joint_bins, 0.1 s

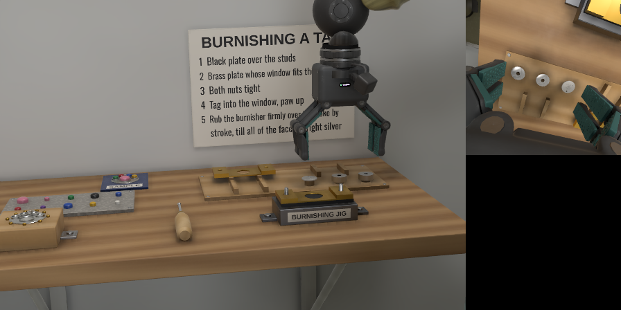R joints 154 34 30 118 -47 -63 75, 619 -204 55, 0 1 -100, 50 87 1, 111. Torso joints 399. Camera -155 589 334, 78 -58 -24, -60 -80 -3

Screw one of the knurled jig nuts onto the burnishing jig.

128 128 128 128 128 128 128 252 128
